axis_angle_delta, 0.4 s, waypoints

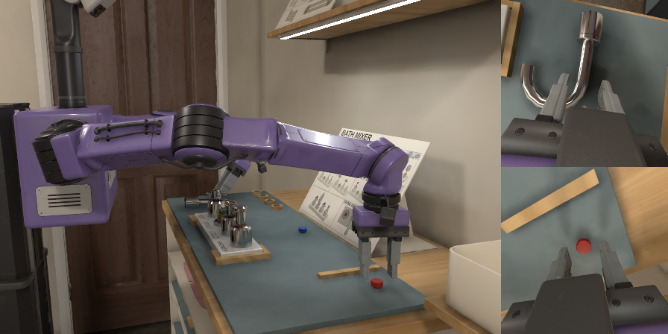R 641 -404 48, 0 0 -100, 98 -19 0, 43. L 448 276 69, -58 -4 -81, -6 100 0, 44. Base. Camera 226 -1140 395, 22 96 -17, 98 -22 -1

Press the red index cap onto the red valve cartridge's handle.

right position: -0.1 0.2 -1.3; rotation: 1.00 -0.04 0.00 0.5
left position: 0.0 0.0 0.0
base: 0.0 0.0 0.0
